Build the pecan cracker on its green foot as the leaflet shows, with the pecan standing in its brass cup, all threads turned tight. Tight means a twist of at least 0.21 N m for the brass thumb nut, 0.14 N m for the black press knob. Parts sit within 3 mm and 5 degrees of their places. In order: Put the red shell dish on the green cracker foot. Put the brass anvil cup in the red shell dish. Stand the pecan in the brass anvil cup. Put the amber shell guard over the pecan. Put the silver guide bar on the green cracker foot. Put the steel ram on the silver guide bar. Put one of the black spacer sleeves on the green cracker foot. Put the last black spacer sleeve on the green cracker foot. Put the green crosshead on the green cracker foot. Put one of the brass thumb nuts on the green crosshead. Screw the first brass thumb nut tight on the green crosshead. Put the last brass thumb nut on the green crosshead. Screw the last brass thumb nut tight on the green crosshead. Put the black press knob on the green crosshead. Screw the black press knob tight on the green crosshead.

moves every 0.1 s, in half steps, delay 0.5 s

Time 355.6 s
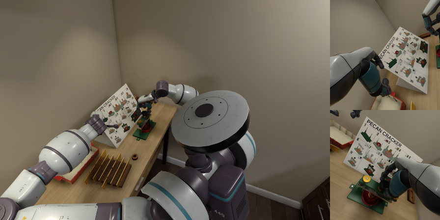C539 R474708499498600501407498536010t506536653i538579654m509556587e608691496 L410696445481594527532533411023t524472633i525411636m509446593e390651297

Rt503497499i497504500
Rt501495500i500505500
Rt497497500i503503500
Rt489500500i512500500
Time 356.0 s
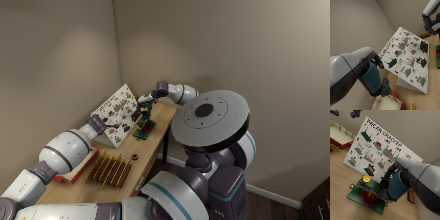C539 R474708499498600501407498536018t517532653i527584654m509556587e608691496 L410696445481594527532532411023t524472633i525411636m509446593e390651297

Rt481506500i518494500
Rt480511500i519490500
Rt487512500i511490500
Rt499513499i501489498
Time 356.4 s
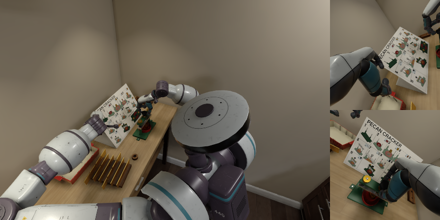C539 R474708499498600501407498536024t521528653i523589655m509556587e608691496 L410695445481594527532533411023t524472633i525411636m509446593e390651297

Rt510515499i494486497
Rt513515499i492485496
Rt514509500i494491498
Ri493492497
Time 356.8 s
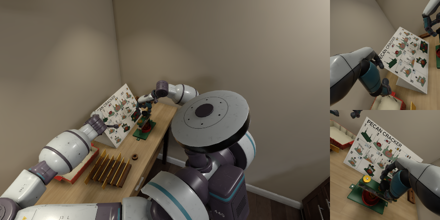C539 R474708499498600501407498536015t500534654i543583655m509556587e608691496 L410696445481594527532533411023t524472633i525411636m509446593e390651297

Rt515508499i492492497
Rt515509497i491492496
Rt516510497i490492496
Rt516512496i490491496
